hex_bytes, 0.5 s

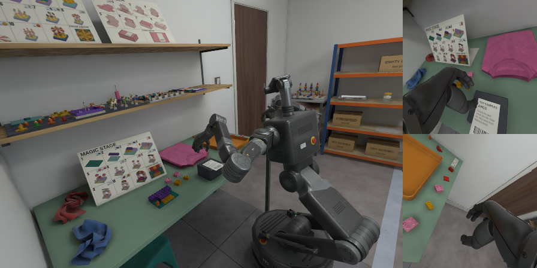R 508 514 1572, 0 100 0, -56 0 83, 44, tips 15 17 125, 24 76 125, 6 76 125, -10 40 66, -21 39 60. L -39 475 1038, 3 97 23, 99 0 -13, 33, tips 15 -23 124, 24 -71 125, 6 -71 125, -10 -41 66, -22 -39 59. Base. Camera 648, -3 34 94, 100 9 0

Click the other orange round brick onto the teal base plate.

7FD7F77FC8008008008AE8008008008008008008008008008008008008008008007FB8047FD800800800A7C80080080080080080080080080080080080080080080084C82F6EC
